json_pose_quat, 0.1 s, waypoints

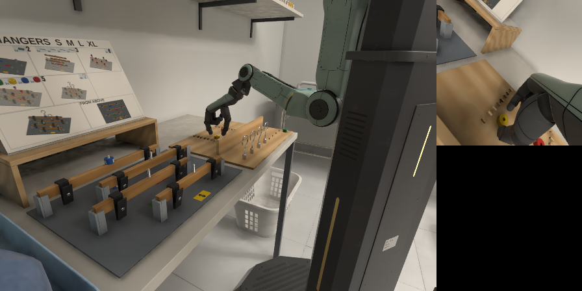R 462 171 43, 0 -1 -100, 65 76 0, 21, tips 20 28 149, 20 84 151, 8 52 90, -13 48 80. Base. Camera -430 551 346, 86 -37 -36, -39 -92 2
{"arm": {"position": [0.462, 0.171, 0.043], "rotation": [0.003, 0.347, 0.938, -0.003], "gripper": 0.021, "thumb": [0.020, 0.028, 0.149], "index": [0.020, 0.084, 0.151], "middle": [0.008, 0.052, 0.090], "ring": [-0.013, 0.048, 0.080]}, "base": [0.000, 0.000, 0.000]}

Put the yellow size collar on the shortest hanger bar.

{"arm": {"position": [0.462, 0.171, 0.028], "rotation": [-0.004, 0.345, 0.939, 0.001], "ring": [-0.013, 0.048, 0.079]}, "base": [0.000, 0.000, 0.001]}
